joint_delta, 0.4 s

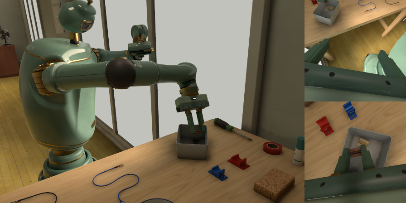R joints 114 31 -108 82 -146 118 83, 629 -284 93, 16 -50 -85, -95 -32 1, 25. L joints 93 47 -48 129 -97 85 -33, 405 60 272, 5 -75 -65, -100 0 -7, 110. Torso joints 206. Camera 515 -1054 468, -5 94 -33, 100 4 -4

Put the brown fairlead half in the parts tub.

R499475501502501525528494 L500501500500500500500500
